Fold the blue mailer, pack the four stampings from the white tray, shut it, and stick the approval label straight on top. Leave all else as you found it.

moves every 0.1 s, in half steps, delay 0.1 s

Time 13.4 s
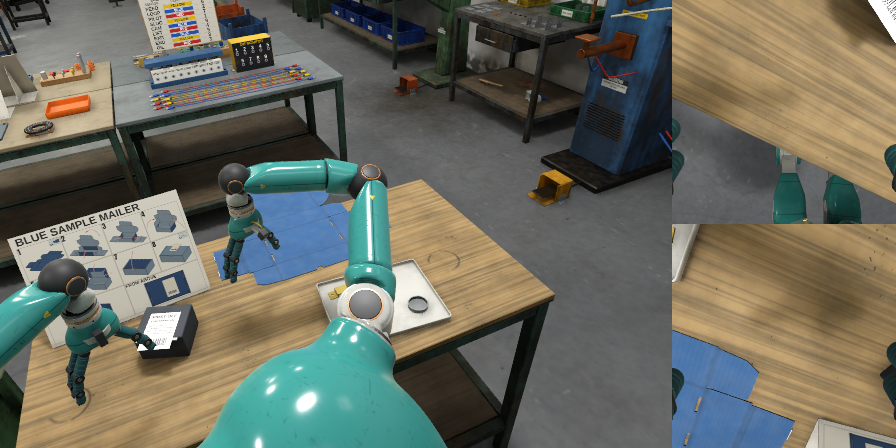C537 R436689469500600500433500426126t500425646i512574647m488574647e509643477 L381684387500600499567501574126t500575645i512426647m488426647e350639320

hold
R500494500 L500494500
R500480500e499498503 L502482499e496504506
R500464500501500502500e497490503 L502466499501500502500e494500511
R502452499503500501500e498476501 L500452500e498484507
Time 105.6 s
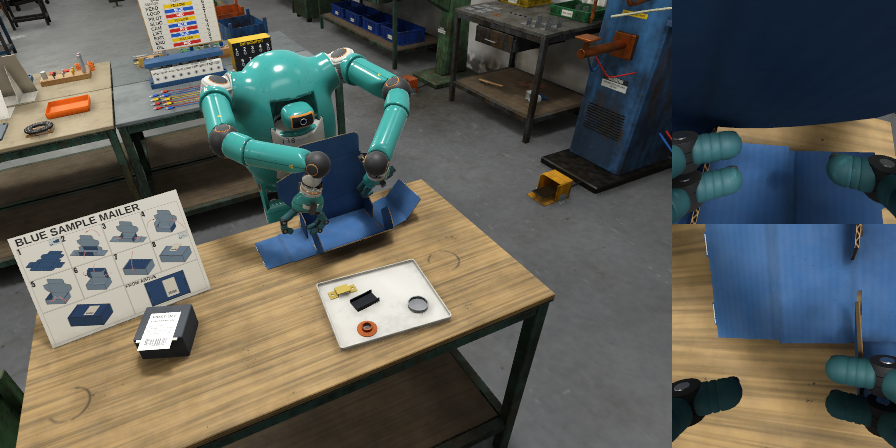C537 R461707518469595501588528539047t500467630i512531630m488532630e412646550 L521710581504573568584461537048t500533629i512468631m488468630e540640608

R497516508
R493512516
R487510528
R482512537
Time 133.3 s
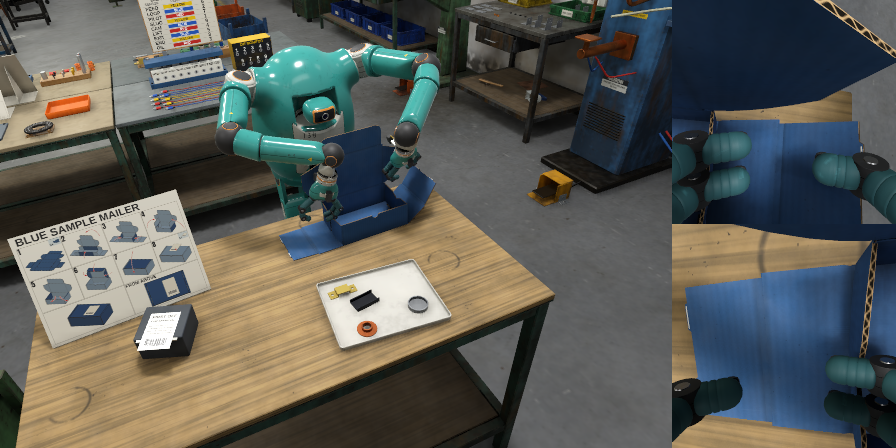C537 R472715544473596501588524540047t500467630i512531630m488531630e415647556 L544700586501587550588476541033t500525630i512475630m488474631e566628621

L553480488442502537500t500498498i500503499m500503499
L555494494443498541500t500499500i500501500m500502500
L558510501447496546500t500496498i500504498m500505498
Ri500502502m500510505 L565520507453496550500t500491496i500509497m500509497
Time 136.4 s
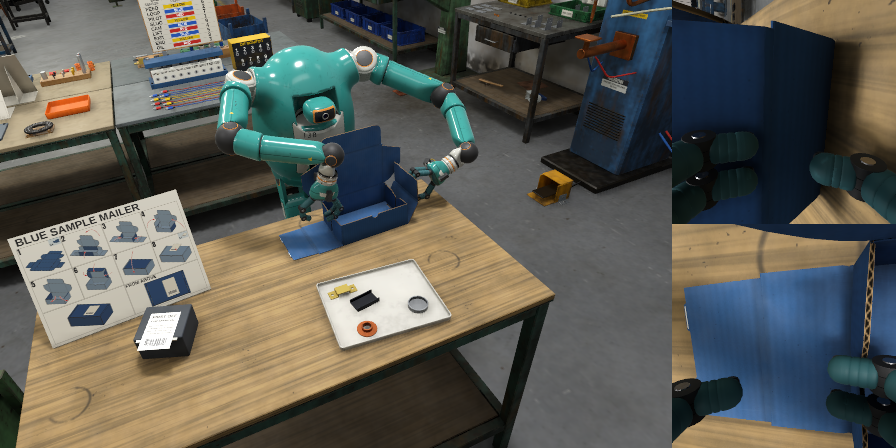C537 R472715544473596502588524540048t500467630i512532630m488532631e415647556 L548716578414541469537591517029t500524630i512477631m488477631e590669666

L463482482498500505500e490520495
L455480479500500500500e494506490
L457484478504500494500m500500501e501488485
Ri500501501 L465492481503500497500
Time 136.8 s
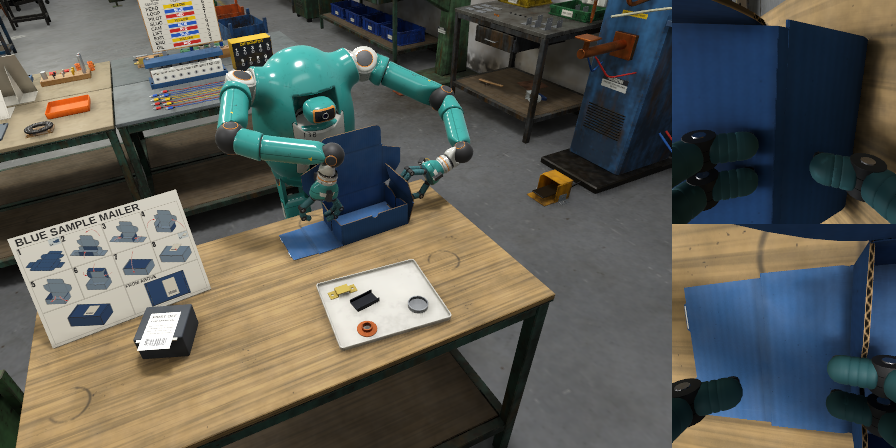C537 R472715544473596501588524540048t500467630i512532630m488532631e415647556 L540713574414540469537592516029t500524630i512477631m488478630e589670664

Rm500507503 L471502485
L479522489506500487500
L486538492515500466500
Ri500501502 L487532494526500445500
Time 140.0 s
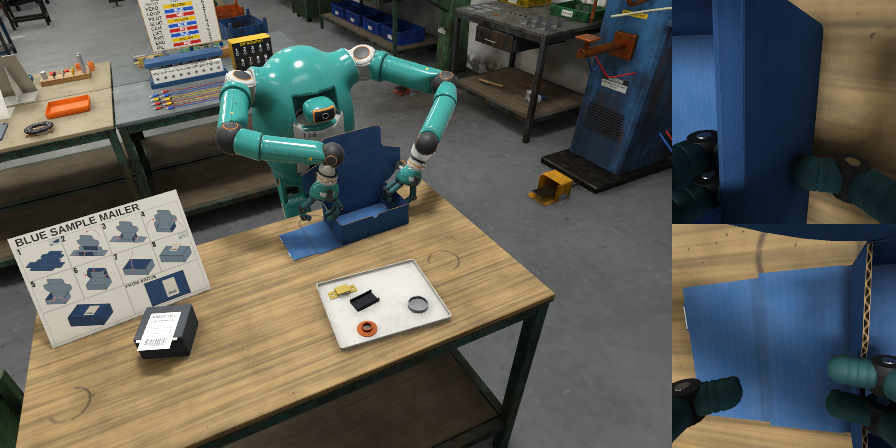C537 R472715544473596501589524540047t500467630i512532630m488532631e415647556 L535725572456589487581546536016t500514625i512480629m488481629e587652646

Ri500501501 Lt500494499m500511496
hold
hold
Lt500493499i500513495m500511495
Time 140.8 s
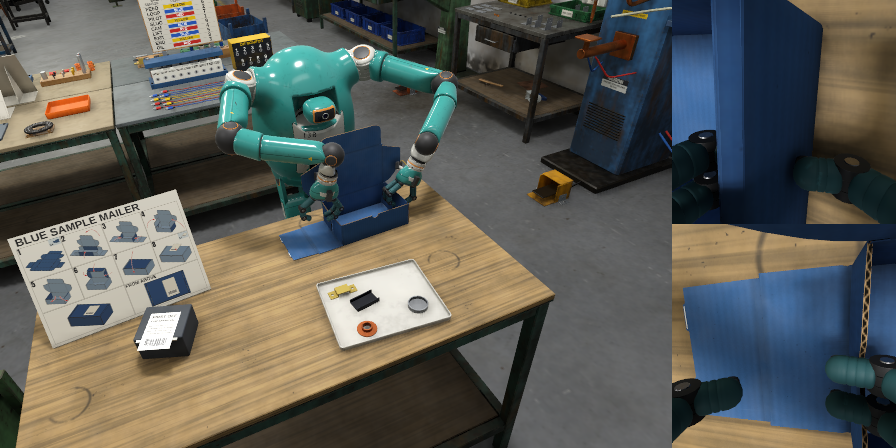C537 R472715544473596501589524540047t500467630i512531631m488532631e415647556 L535725572456589487581546536015t500514625i512481629m488482629e587652646

Lt500491498i500514493m500513494
hold
Ri500502501
hold
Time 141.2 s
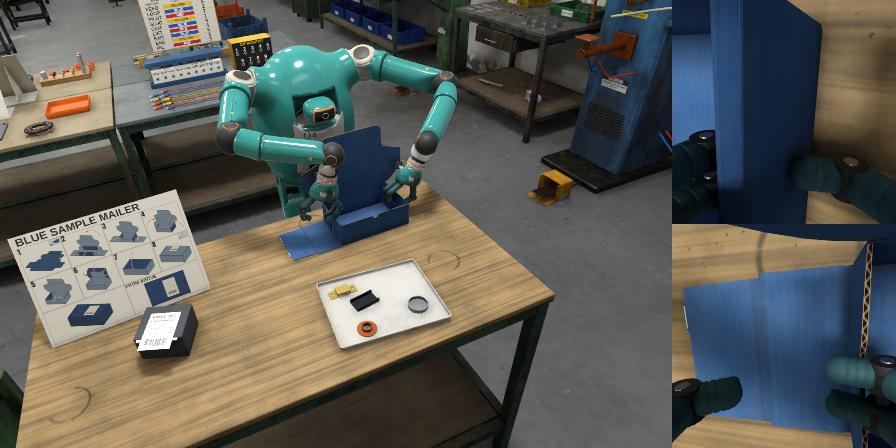C537 R472715544473596501589524540047t500467630i512531631m488532631e415647556 L535726572456589487581545536014t500513625i512482629m488482629e587652646

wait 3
Ri500502501
hold
hold
L502516499505502496500t500496499i500508497m500507497
Rm500504504 L500518500508502488500t500501500i500501500m500501500
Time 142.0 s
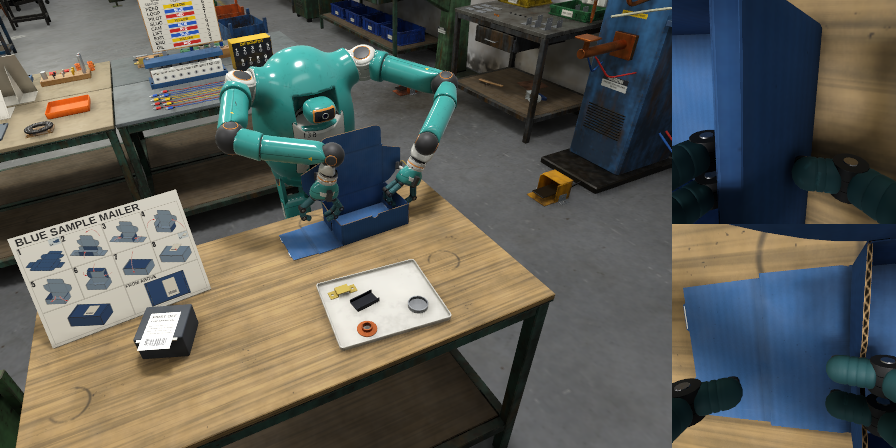C537 R472715544473596501589524540047t500467630i512532631m488532631e415647556 L535726572456589487581545536014t500513625i512482629m488482629e587652646

Ri500502501 L500522500511500479500i500499500m500499500
L500528500515500471500
Rm500506504 L502524499516500468500i500501500m500501500
L504518499516500468500e467480453
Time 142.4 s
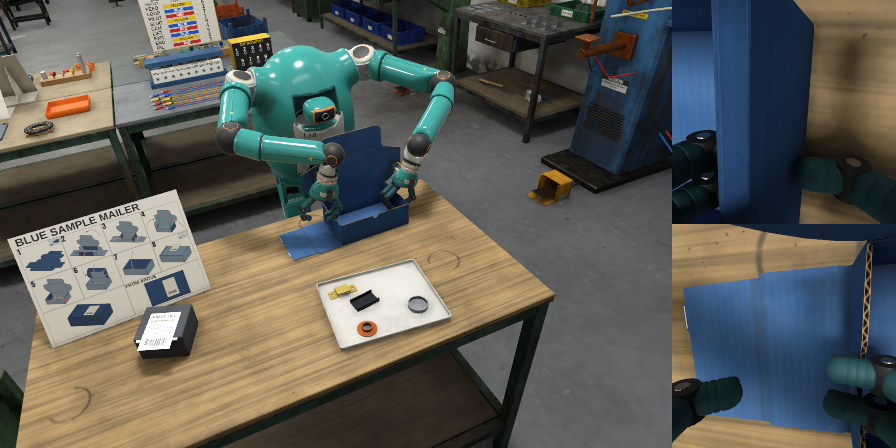C537 R472715544473596502588524540046t500467630i512532631m488530631e415647556 L535728572470595494587530539017t500514625i512480629m488480630e583649639

Ri500502501 L504512499510500477500e474484465
Rm500507503 L504508500506500487500e485492482
Lt500499500m500503499
Rm500507503 Li500503499
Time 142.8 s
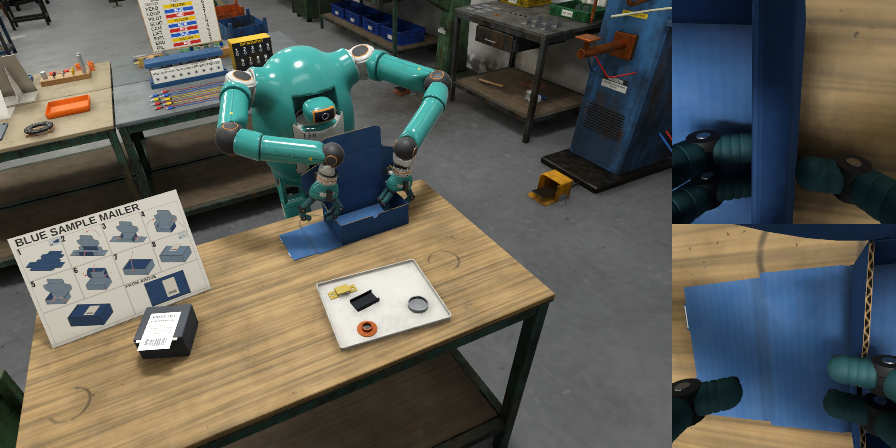C537 R472715544473596501588524540047t500467630i512532631m488530631e415647556 L535730572487599501591511540017t500514625i512480629m488480630e578646632

Rm500507503
Ri500501501 Lm500504499
Lt500502504i500502501m500502500
Lt500496501i500506499m500507498
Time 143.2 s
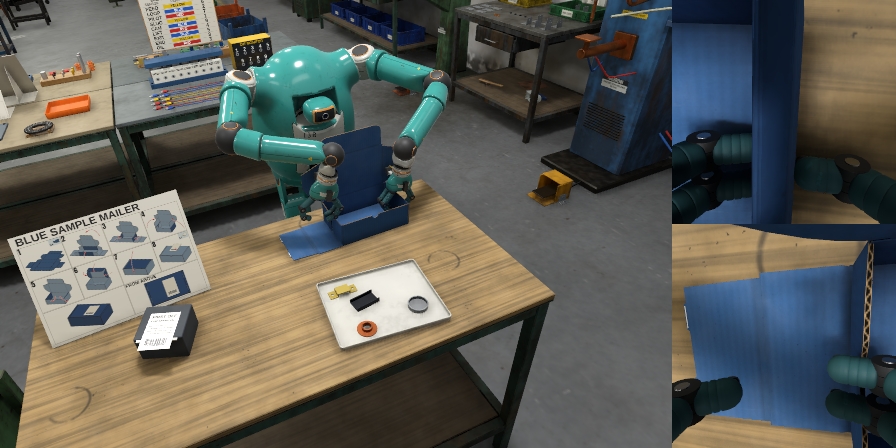C537 R472715544473596501588524540048t500467630i512532631m488532631e415647556 L535730572488599502591510540016t500514625i512480629m488481629e577646632

Lt500489496i500512496m500512495
Lt500486492i500513494m500514494
Lt500486492i500514494m500514494
L501504497m500513494
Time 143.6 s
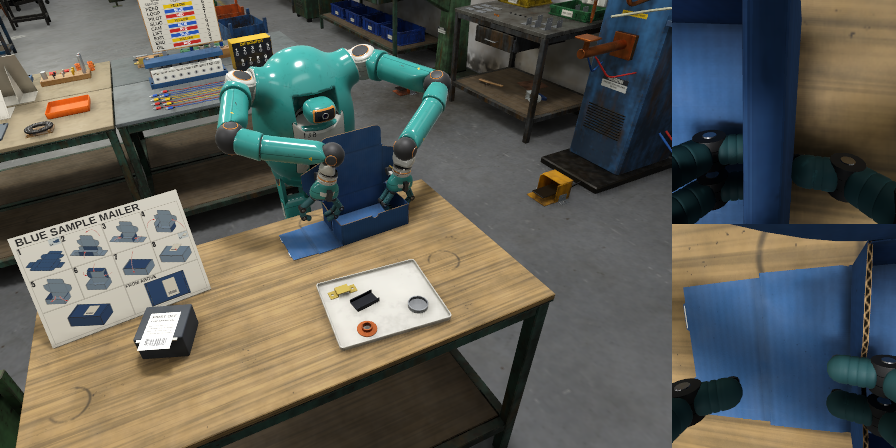C537 R472715544473596501588524540048t500467630i512532631m488532631e415647556 L536731572488599502591510540011t500512626i512484629m488484629e577646632

Lm500513494
Rm500505503 Lt500487493i500513494m500513494
Ri500501500 Lm500514494
Rm500504502
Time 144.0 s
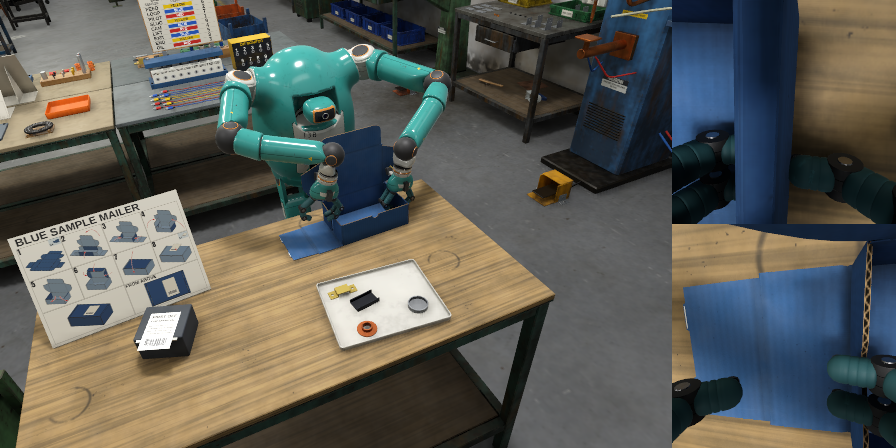C537 R472715544473596501588524540048t500467630i512532631m488533631e415647556 L536731572488599502591510540009t500510626i512485629m488485629e577646632

Ri500501500
Ri500500501
Ri500500501
hold
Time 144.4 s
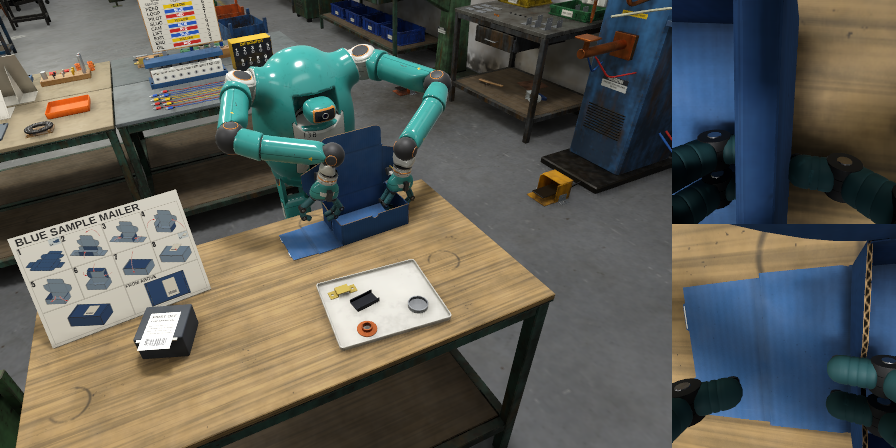C537 R472715544473596501588524540047t500467630i512532630m488532630e415647556 L536731572488599502591510540008t500510626i512485629m488486630e577646632

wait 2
Lt500491495i500508496m500509496
Ri500502501m500504504 Lt500498499i500502499m500502499
L499504496500500504500t500501500i500499500m500499500
L499500496496500512500t500502500i500499500m500499500
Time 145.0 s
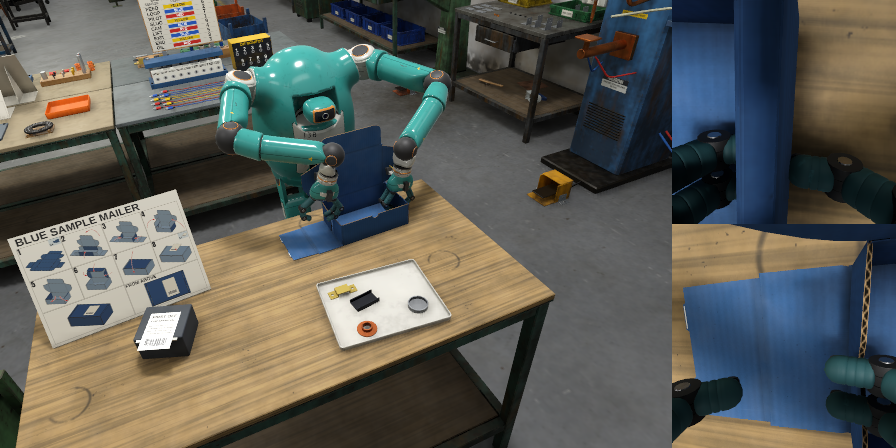C537 R472715544473596501588524540047t500467630i512531630m488532630e415647556 L536731572488599502591510540008t500511627i512485630m488485630e577646632

L497496497491500521500
L497492499488500530500
Ri500502501m500507504 L499488498486500535500
L499490498485502534500t500498499
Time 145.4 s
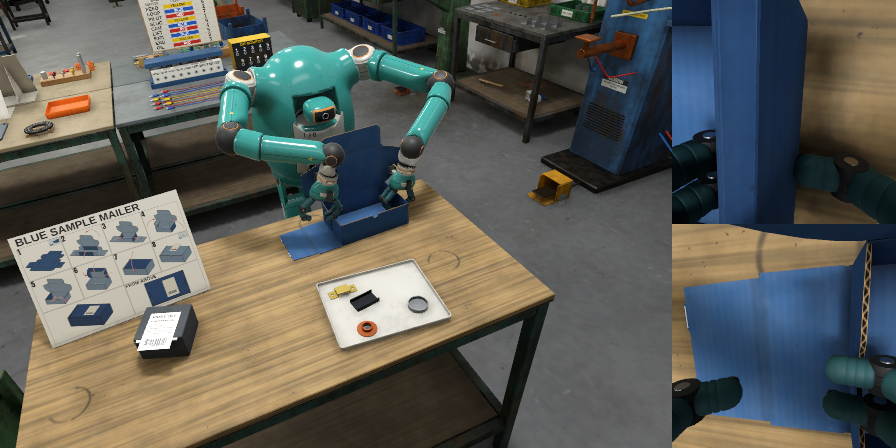C537 R472715544473596502588524540046t500467630i512531630m488530630e415647556 L535729572474597496588525540014t500514627i512483630m488483630e582648637

Ri500503501 L499492498487502527500t500497499i500502499m500502499
L499496498493500516500i500503498
Rm500508504 Lt500496499m500503498
Rm500508503 Lt500496499
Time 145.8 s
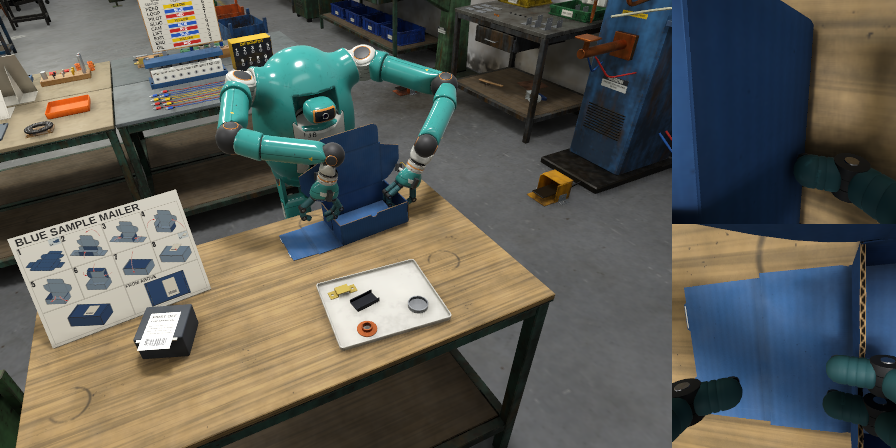C537 R472715544473596501588524540047t500467630i512532631m488530631e415647556 L535727572456589488582545536015t500514627i512482631m488483631e586653645

Rm500509503 Lt500495499i500504497
Lt500498500i500505497m500505497
Lt500492497i500510495m500510495
Lt500486492i500515492m500515492
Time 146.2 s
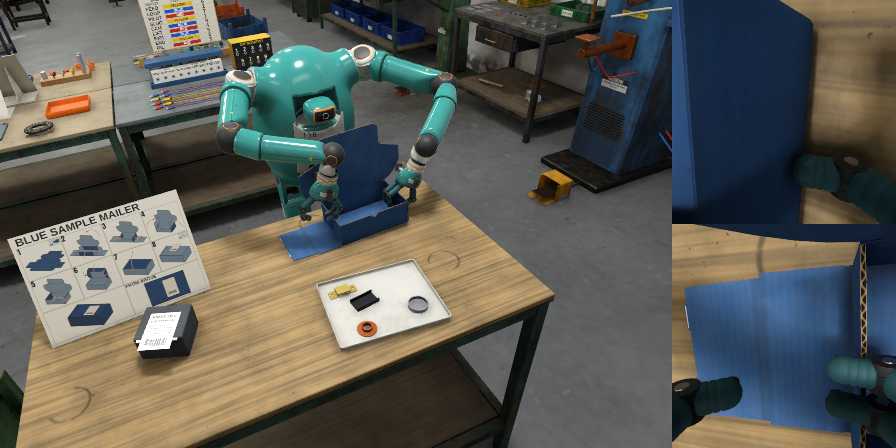C537 R472715544473596501588524540048t500467630i512532631m488532631e415647556 L535727572456589488582545536014t500514627i512482631m488483631e586652645

Li500515492m500515492
Ri500501501 Lt500485492
Lt500485491i500513493
hold
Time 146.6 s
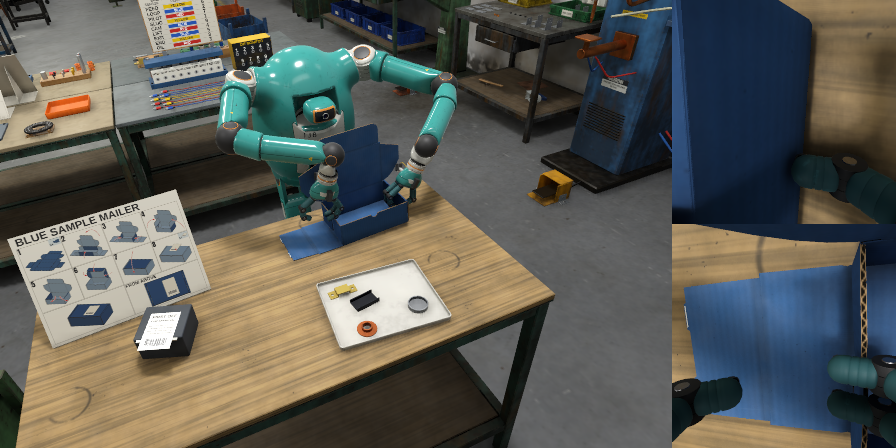C537 R472715544473596501588524540048t500467630i512532631m488533631e415647556 L535728572457589488582545536010t500513627i512486630m488487630e586652645

Rm500505504 Lt500485491
hold
hold
Ri500501501
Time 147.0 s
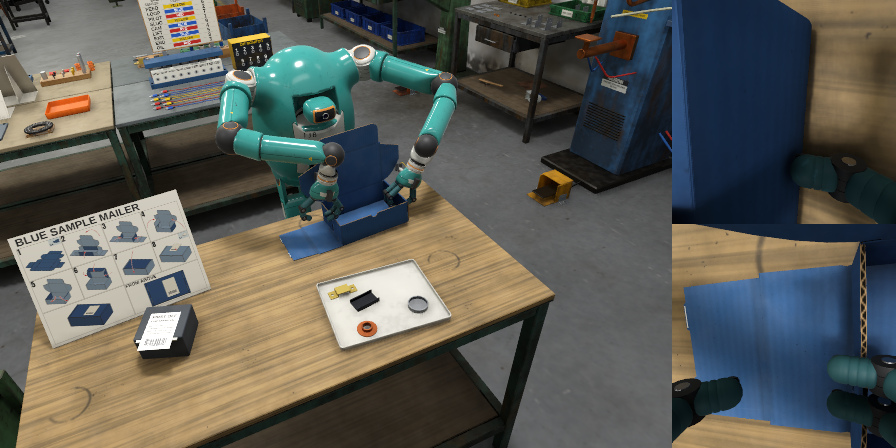C537 R472715544473596501588524540048t500467630i512532631m488532631e415647556 L535727572457589488582544537009t500512627i512486630m488487630e586652645

hold
R496518500t500503500i500496500m500499502 Lt500486492i500511494m500511494
R503508503t500509500i500495500m500496500 Lt500490494i500508495m500508496
R511494506i500495500m500495500 Lt500492497i500506497m500506498
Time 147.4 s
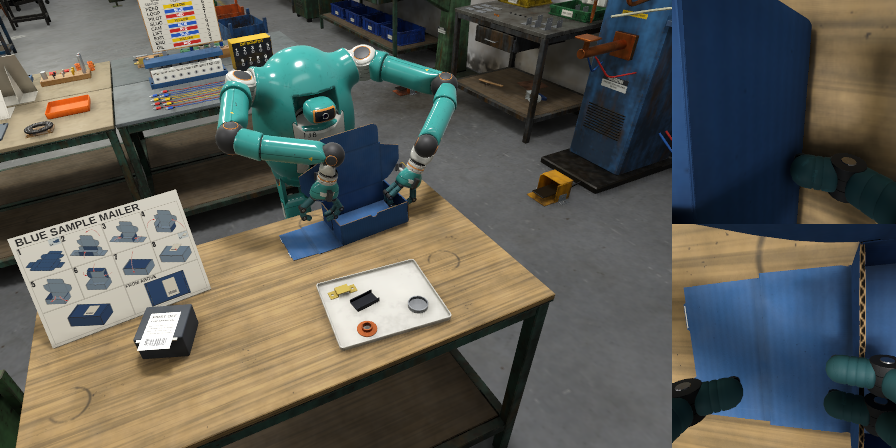C537 R472715545473596502588524540044t500469630i512531631m488530631e415647556 L535728572457589488582544537009t500512627i512486630m488487630e586652645

R505466502t500505500i500495500m500495500e515474501 Lt500494497i500504497m500504498
R499440498499500503500t500503500i500495500m500495500 Lt500495498i500503498m500503498
R522442502502500493500t500498499i500499499m500499499 Lt500496498m500503498
R557460510504500483500t500501498i500498499m500498499 Lt500497499i500502499
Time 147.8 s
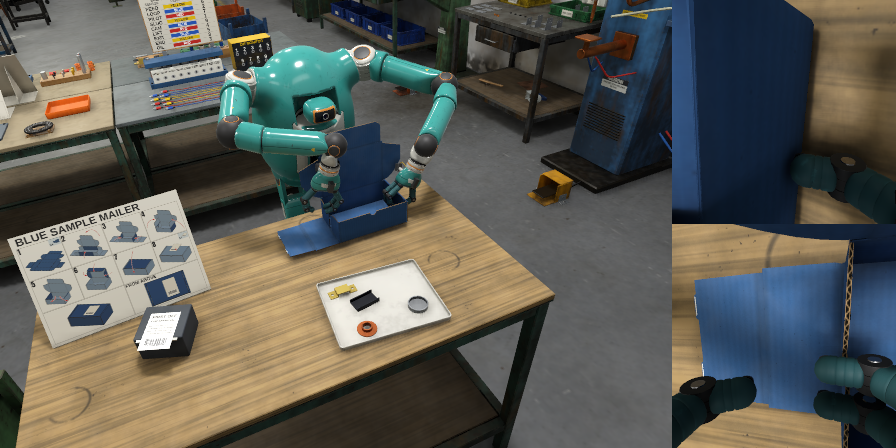C537 R474706545472596501588526539031t500476630i512524631m488524631e417642556 L535727571456589488582545536010t500512627i512485630m488486631e586652645

R587478516505500479500t500498500i500499500m500499500 Lm500503499
R604494525506500476500t500501500i500498500m500497500 Lt500498499
R609502527505500474500t500501501m500499501 Lm500502499
R608502525505500474500t500502500m500499500e559510514
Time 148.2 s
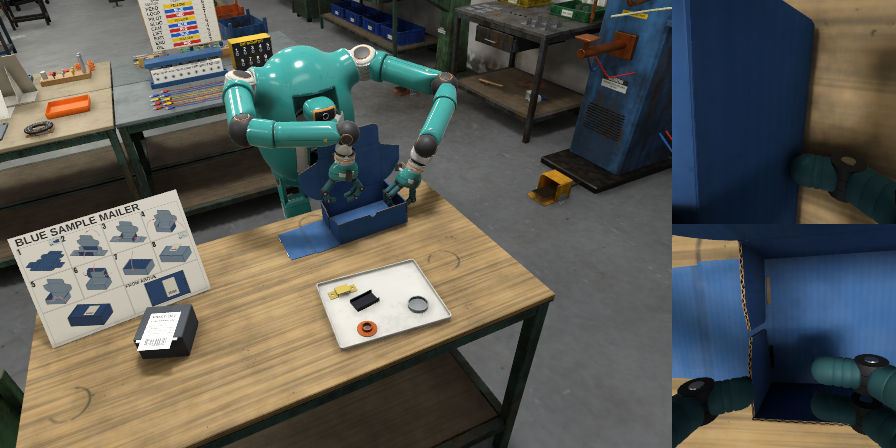C537 R494702549488599505591509540031t500475629i512523630m488522630e425641557 L535727571456589488582545536011t500513628i512485631m488485631e586652645

R608502525505500474500t500499500i500500501e558508516 Li500502499
R608502525503500475500t500501500e557512521 L500502500
R608502525503502473500e559514525
R608502525504502473500t500501500e558514529
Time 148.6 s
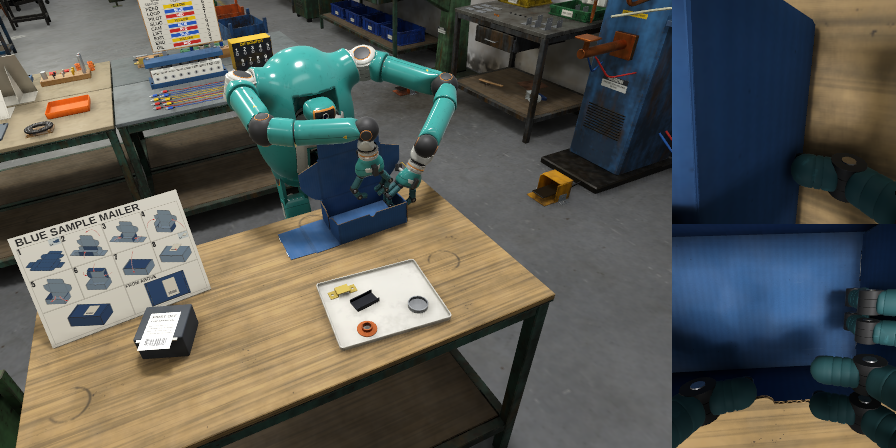C537 R519702555507599509591490540030t500476629i512523631m488522630e439644561 L535727571456589488582545536011t500513628i512484631m488485631e586652645

R607504523505500474500i500499500m500501500e562514534
R600508522504500477500 Lt500498499
R563506514501500485500
R521502505
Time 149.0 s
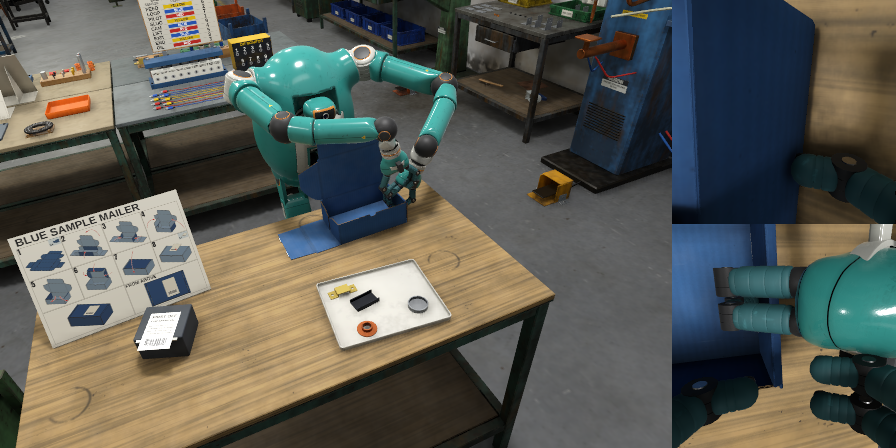C537 R541703560524596512588473539029t500477629i512522631m488523630e453646569 L535727572456589488582545536011t500513628i512484631m488485631e586653645

hold
hold
hold
Ri500501499
hold
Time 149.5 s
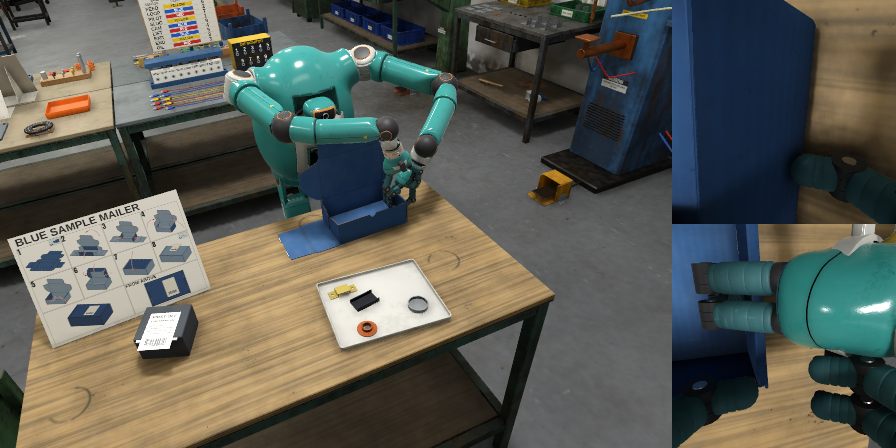C537 R542703560525596511588472539029t500477629i512522631m488523630e454647569 L535727572456589488582545536011t500513628i512484631m488485631e586653645

hold
Ri500501500
R498500501 L499498503
hold
L500500500
hold
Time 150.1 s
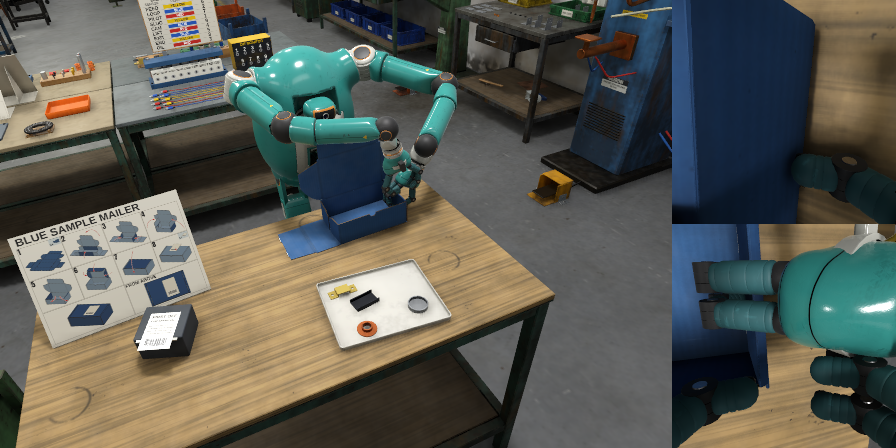C537 R542702560525596511588472539029t500477629i512523630m488523630e454647569 L535727572456589488582545536011t500513628i512484631m488485631e586652646

hold
R517502494501504497500
R534504487501506497500
R535510497501504497500
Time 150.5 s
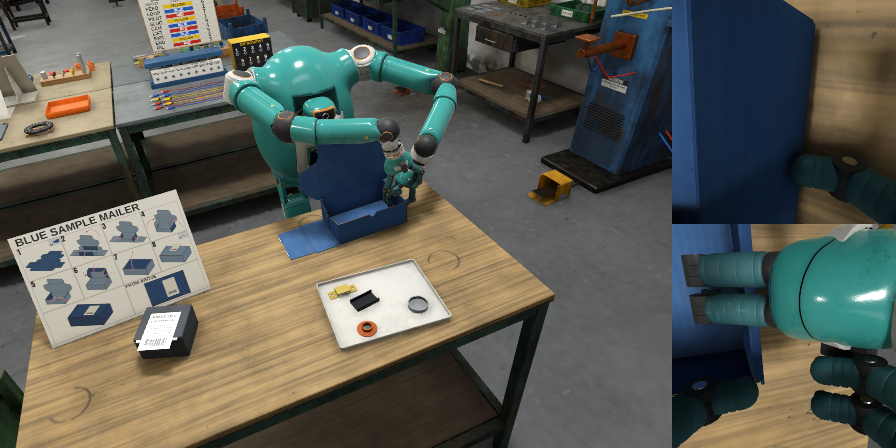C537 R544703559526596512588471537029t500477629i512523630m488523630e455647570 L535727572456589488582545536011t500513628i512484631m488485631e586652645

R527518509
R514522508
R503522503
R498524501
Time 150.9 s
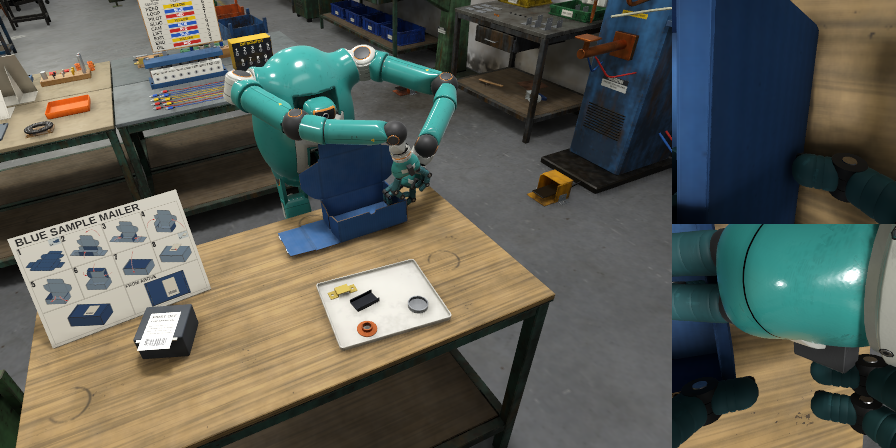C537 R549706560528595511588470536029t500477629i512523630m488523630e462648576 L535727572456589488582545536011t500513628i512484631m488485631e586652645

R497528499
R497532499 Lt500496498m500503498
R495534498
R495530498t500498501 Lm500503499
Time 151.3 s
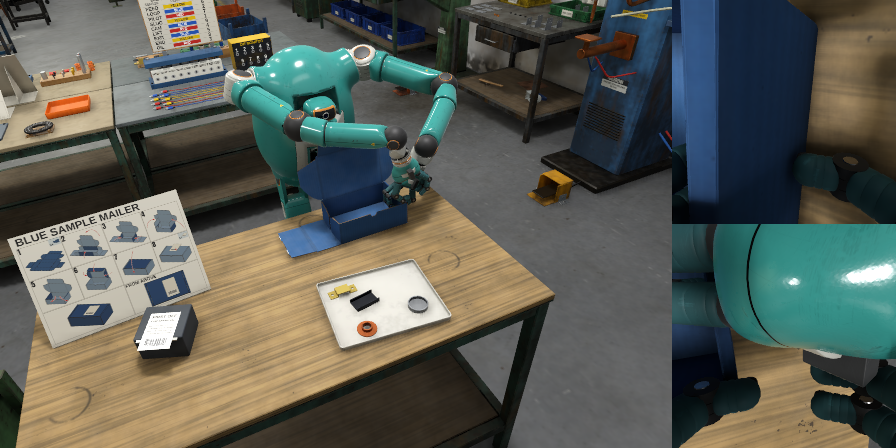C537 R549711560527596512588471536027t500479627i512523630m488523630e462651576 L535728572456589489582545536011t500513628i512485631m488486631e586653645

R497528499t500496503 Lm500502499
R497530499 Li500501500
R497532499
R500532500
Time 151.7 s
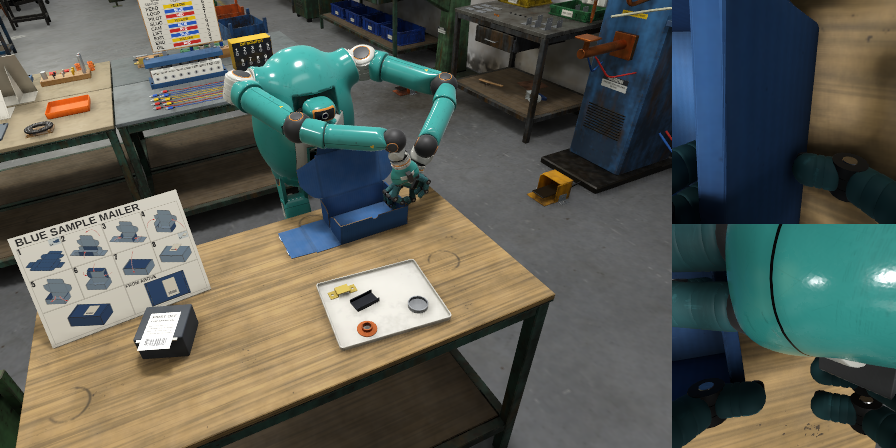C537 R548712560527596511589471536024t500482624i512523630m488523630e462651576 L535728572456589488582545536011t500514628i512486631m488486631e586653646

R500530500t500492507
Rt500490509 Lm500501500
Rt500489510
Rt500488511
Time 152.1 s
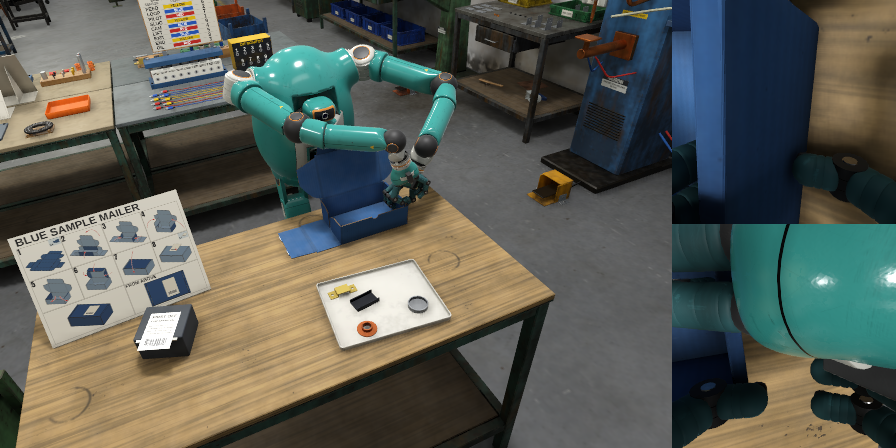C537 R548712560526596510589472536023t500482623i512523630m488523630e462651577 L535728572456589488582545536011t500514628i512486631m488486631e586653646

Rt500486511
Rt500485511
Rt500485511
Rt500484511
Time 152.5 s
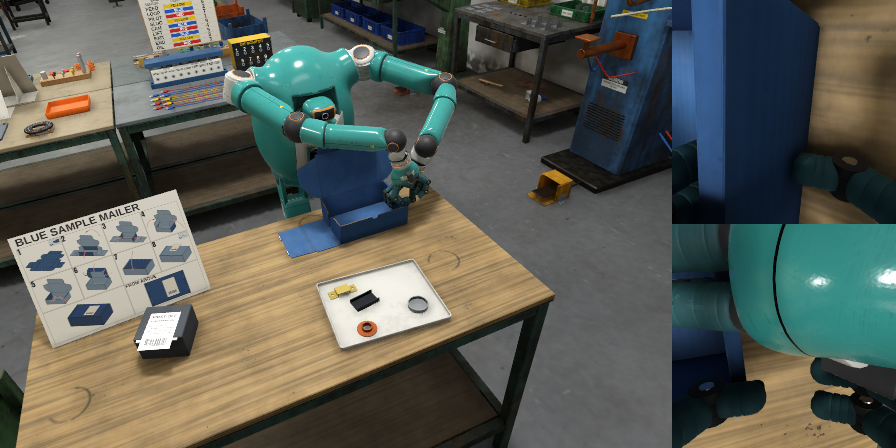C537 R548712560526596510589472536025t500481625i512523630m488523630e462651577 L535728572456589488582545536011t500514628i512486631m488486631e586653646

Rt500482512
Rt500481512
Rt500480512
Li500502498
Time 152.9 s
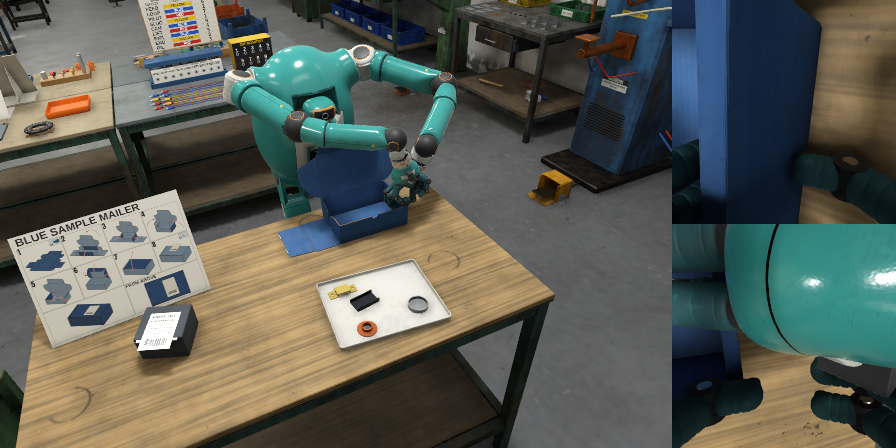C537 R549711560526596510589472537027t500479628i512523630m488523630e463651577 L535728572456589488582545536011t500514628i512486631m488486631e586653646

Rt500481510
hold
Rt500481509 Li500501499
R497542497t500480509
R497546497 Li500501500
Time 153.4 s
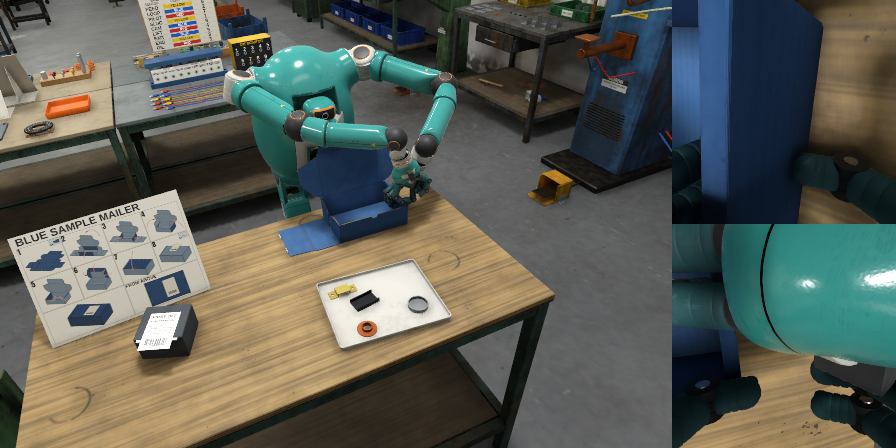C537 R549711560526596510589472537028t500478629i512523630m488523630e463650577 L535728572456589488582545536011t500514628i512486630m488486631e586653646

hold
R495546498t500479509
hold
hold
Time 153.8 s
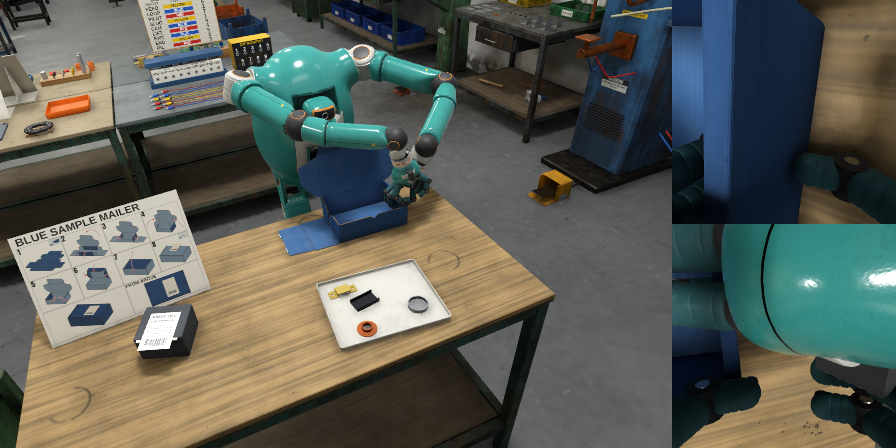C537 R549711560526596509589473537028t500478629i512523630m488523630e463650577 L535728572456589488582545536011t500514628i512486630m488486631e586653646

hold
Rt500478509 Lt500498499m500500499
Lt500501500i500499500m500499500
Lt500502500i500498500m500498500
Rt500478509 Lt500503500i500496500m500497500
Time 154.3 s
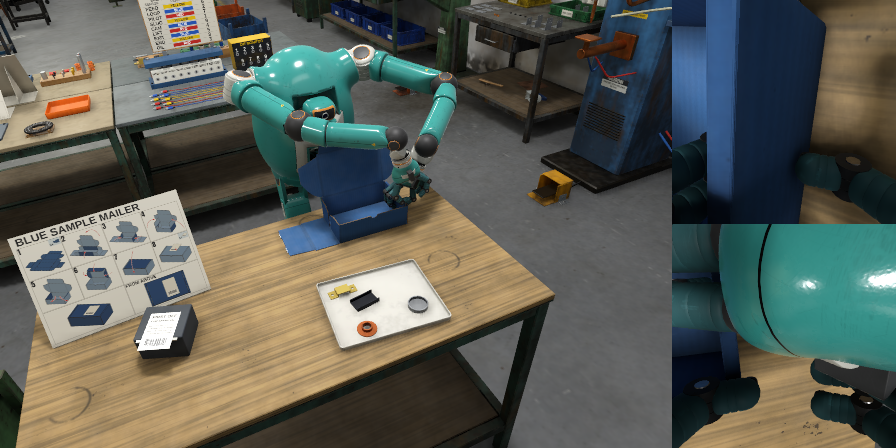C537 R549711560526596509589473537028t500478629i512523630m488523630e463650577 L535727572456589488582545536013t500516629i512486630m488486631e586653646

Rt500478509 Lt500503500i500495500m500495500
Lt500506501i500494500m500493500
Rt500477508 Lt500506501m500495500
Lt500504500
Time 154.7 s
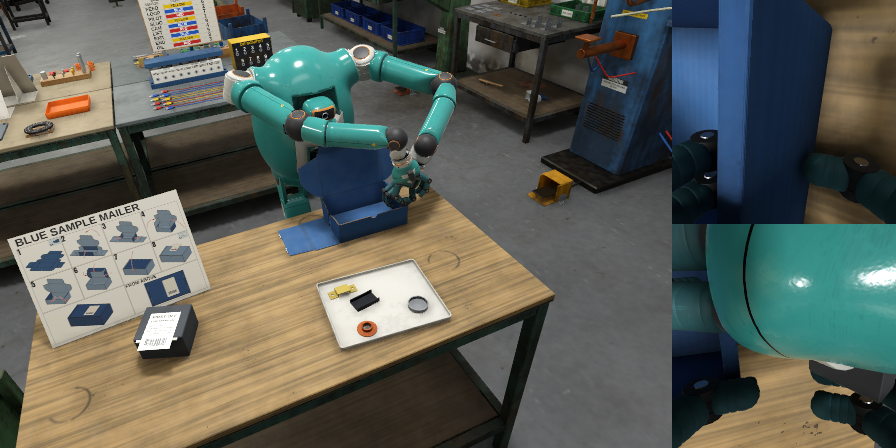C537 R549711560526596509589473537028t500477629i512523630m488523630e463650577 L534727572456589488582545536023t500521629i512481630m488480631e586653645

Lt500501500
hold
Rt500478508
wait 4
Rt500479508 L504502494
L506504493
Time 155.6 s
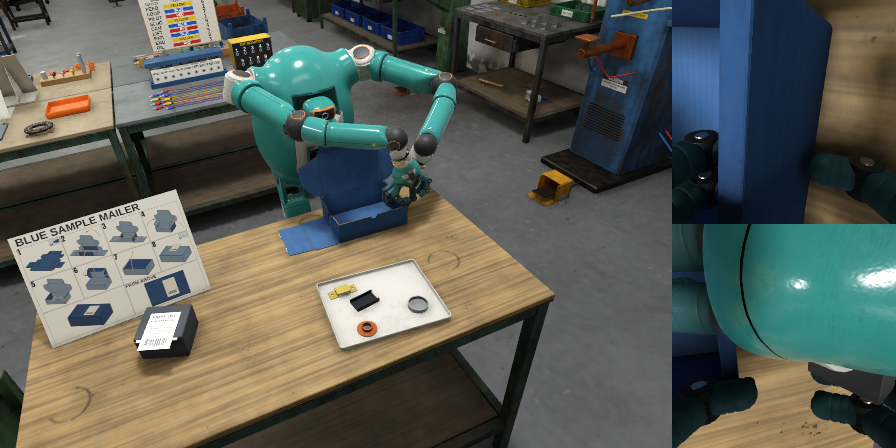C537 R549711560526596509589472537030t500476628i512523630m488523630e464650577 L534727572456589488582545536027t500523629i512479630m488479631e586653645

hold
hold
hold
Rt500480508
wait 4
R494542496 L494500496498506507500
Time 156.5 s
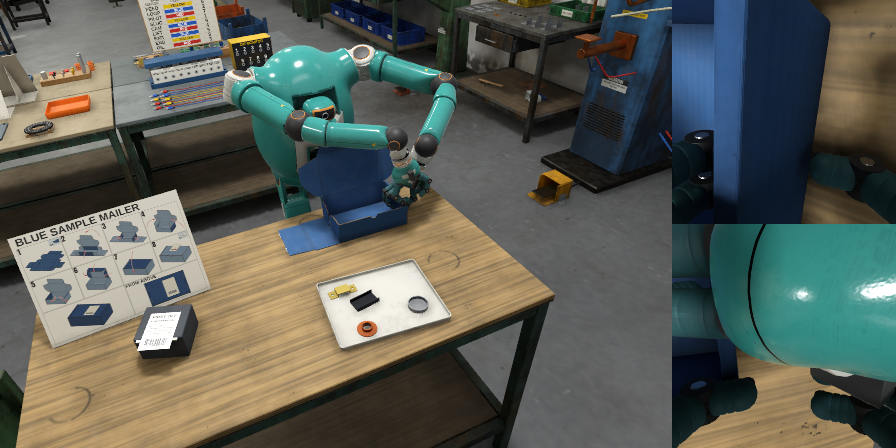C537 R549711560526596509589472537030t500476628i512523630m488523630e463650577 L535727572456589488582545536027t500523629i512479630m488479631e586653645

R494538496t500481508 L489496494495510515500
L496500495494506513500
L500504496495502510500
Lt500498500
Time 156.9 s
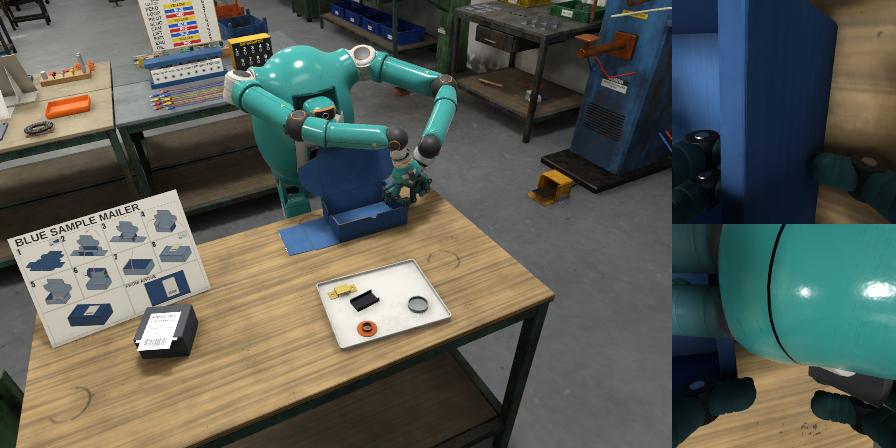C537 R549711560526596510589472537030t500475628i512523630m488523630e464650577 L534726572449585487579553531028t500524630i512479630m488479631e586655647

L496504495
Rt500483508 L499502496499500503500t500497500
L501500497500500504500
hold
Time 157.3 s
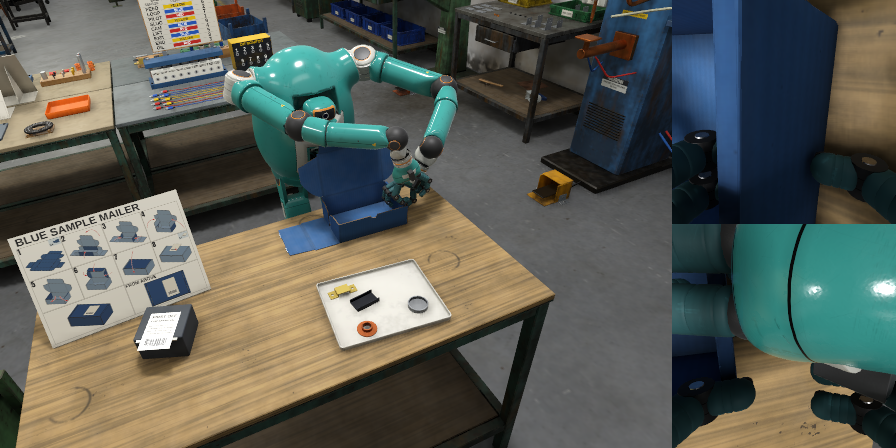C537 R550711560526596510589472537031t500475628i512523630m488523630e463650577 L534726572446583486578555530028t500523630i512479630m488479631e587656648

Rt500484508 Lt500497499
Lt500497499
hold
R492536497t500485508
R492520497
R490498497506504498500 Lt500497498
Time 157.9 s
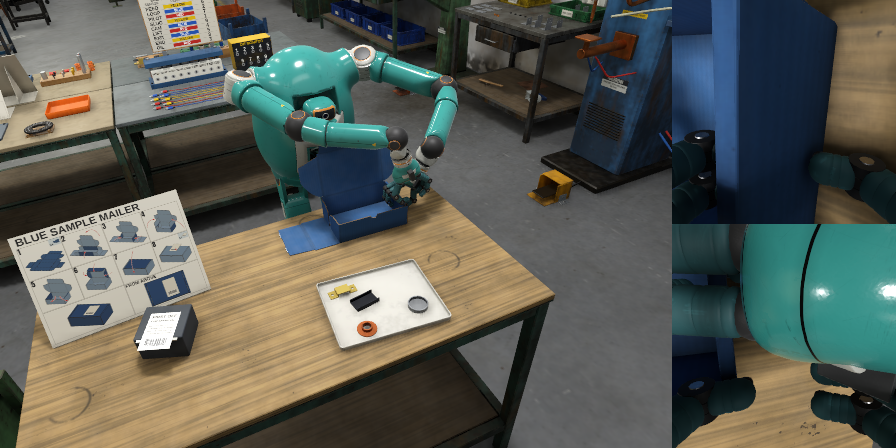C537 R549711560526596510589472537032t500474630i512523630m488523630e463650577 L534726572446583486578555530026t500522630i512479630m488479631e587656648

R471474492e455490461 Lt500497499
R446454487503502497500t500491504e427480444 Lt500501500
R417454480t500501500 L501502502
R400472478504500500500t500512495 Lm500501499
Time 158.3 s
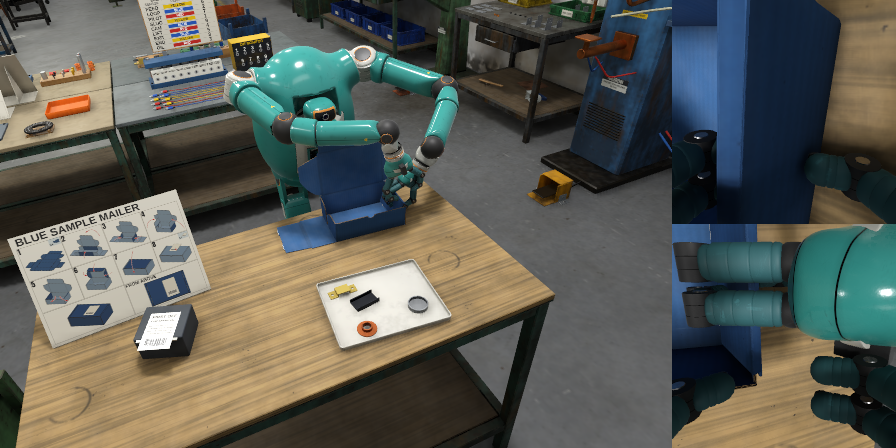C537 R541702558527596510589471535045t500461637i512523630m488523630e455648569 L534725571446583486578555530026t500521629i512479631m488478631e587656648

R391496478506500504500t500514493 Lt500501500
R389506478t500512494
R385510480504498505500t500506497e397506471
R385510480505498507500e400500480
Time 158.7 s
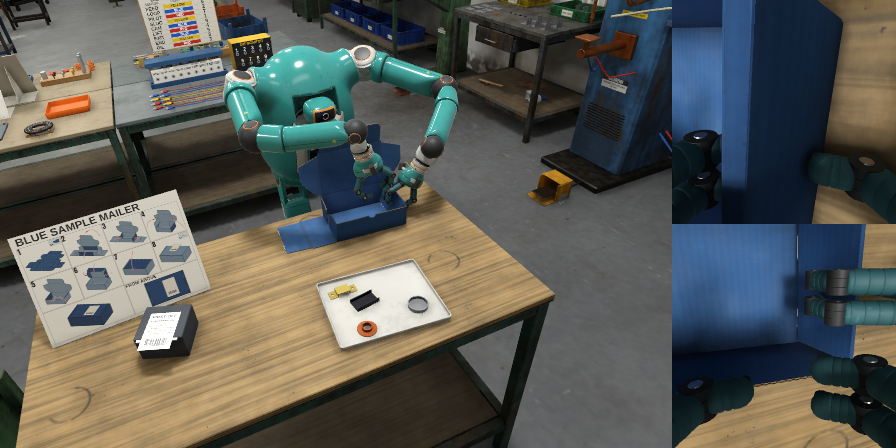C537 R517700553526596511590472534031t500475630i512523630m488523630e431648559 L534725571446583486578555530027t500523629i512478631m488478631e587656648

R388510481507498506500e403500488 Li500501500
R389510478507498506500 Lm500502499
R388510476505500507500 Lt500500501
R390512476503500507500
